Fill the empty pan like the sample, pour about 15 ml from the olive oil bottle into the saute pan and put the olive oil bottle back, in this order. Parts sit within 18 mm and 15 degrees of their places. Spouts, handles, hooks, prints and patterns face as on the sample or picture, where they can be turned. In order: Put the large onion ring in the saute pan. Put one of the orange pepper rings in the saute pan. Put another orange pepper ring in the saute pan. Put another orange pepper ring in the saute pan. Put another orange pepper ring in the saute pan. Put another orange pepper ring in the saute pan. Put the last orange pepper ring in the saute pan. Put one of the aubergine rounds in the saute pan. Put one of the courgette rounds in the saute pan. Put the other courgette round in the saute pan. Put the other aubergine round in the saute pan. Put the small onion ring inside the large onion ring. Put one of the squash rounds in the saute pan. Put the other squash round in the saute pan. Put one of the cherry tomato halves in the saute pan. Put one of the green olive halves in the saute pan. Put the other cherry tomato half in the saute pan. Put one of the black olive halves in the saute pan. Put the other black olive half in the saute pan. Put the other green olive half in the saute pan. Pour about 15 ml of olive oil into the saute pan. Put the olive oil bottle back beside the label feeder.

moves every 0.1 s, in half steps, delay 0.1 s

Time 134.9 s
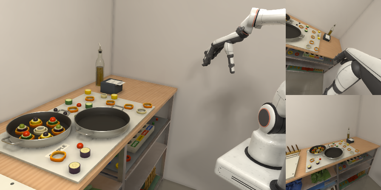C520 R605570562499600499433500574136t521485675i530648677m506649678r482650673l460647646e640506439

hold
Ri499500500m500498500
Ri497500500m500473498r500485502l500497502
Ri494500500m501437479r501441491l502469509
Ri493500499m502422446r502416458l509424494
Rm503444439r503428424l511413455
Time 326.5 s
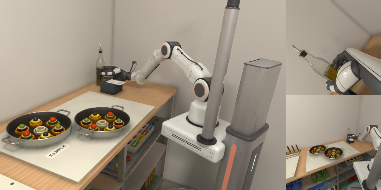C520 R434621674411500454454501589060t520526676i530607678m505607678r482607673l461604655e547560606

R508498503i500509500m500509500r500510500l500515500
R518498507t501494500
R540496517t500499500
R557492525
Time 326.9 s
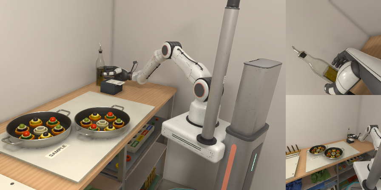C520 R437621676411500454454501589081t521515676i530617678m505617678r482618673l461620655e548560606

R571488534501500501500t500501500
R578484538
R577480536
R567478532
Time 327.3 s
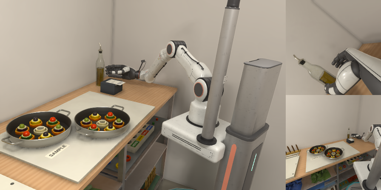C520 R450619682411500455455500589080t521516676i530617678m505617678r482618673l461621655e555558609

R550482524
R531486514
R514492506
R506496500500500500500
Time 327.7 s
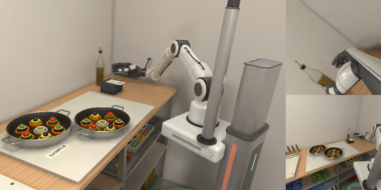C520 R461616688411500454454500589080t521516676i530617678m505617678r482618673l461621655e561557611

hold
hold
hold
hold
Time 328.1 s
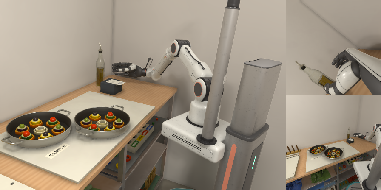C520 R461615688411500454454500589080t521516676i530617678m505617678r482618673l461621655e562557611

R500498497
R499498496
hold
hold
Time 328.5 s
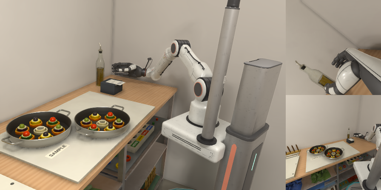C520 R461615688411500454454500589080t521516676i530617678m505617678r482618673l461621655e562557611

hold
hold
hold
hold
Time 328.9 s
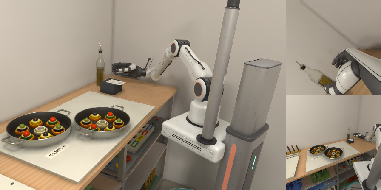C520 R461615688411500454454500589080t521516676i530617678m505617678r482618673l461621655e562557611

hold
hold
hold
hold
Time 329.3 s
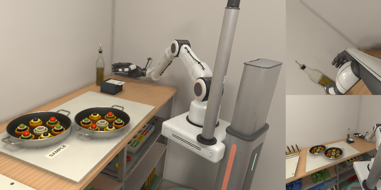C520 R461615688411500454454500589080t521516676i530617678m505617678r482618673l461621655e562557611

hold
hold
hold
hold
